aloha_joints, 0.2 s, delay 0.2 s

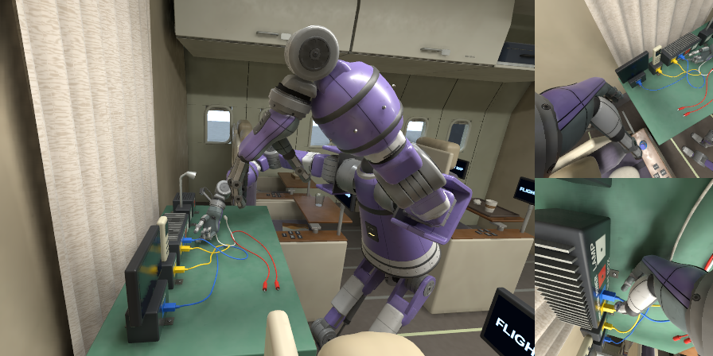R joints 122 75 -119 90 -43 30 -62, 579 -330 52, 72 69 -11, -9 -6 -99, 13, tips 15 27 124, 15 67 125, 6 44 74, -10 40 66. L joints 142 22 -59 40 84 -115 3, 568 190 415, -38 -2 -93, -85 40 34, 96, tips 15 12 123, 21 -106 124, 4 -106 125, -13 -107 122. Torso joints 398. Base. Camera 803 594 569, -46 -84 -29, -88 46 6
[2.483, 0.386, -1.026, 0.696, 1.458, -2.013, 0.060, 1.00, 0.015, 0.012, 0.123, 0.021, -0.106, 0.124, 0.004, -0.106, 0.125, -0.013, -0.107, 0.122, 2.133, 1.303, -2.078, 1.577, -0.747, 0.515, -1.079, 0.14, 0.015, 0.027, 0.124, 0.015, 0.067, 0.125, 0.006, 0.044, 0.074, -0.010, 0.040, 0.066, 0.398, 0.000, 0.000, 0.000]

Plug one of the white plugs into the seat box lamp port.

[2.474, 0.391, -1.025, 0.706, 1.459, -2.009, 0.064, 1.00, 0.015, 0.012, 0.123, 0.021, -0.106, 0.124, 0.004, -0.106, 0.125, -0.013, -0.107, 0.122, 2.512, 1.402, -2.149, 1.879, -1.410, 1.039, -0.500, 0.14, 0.015, 0.027, 0.124, 0.015, 0.067, 0.125, 0.006, 0.044, 0.075, -0.010, 0.041, 0.066, 0.400, 0.000, 0.000, 0.000]
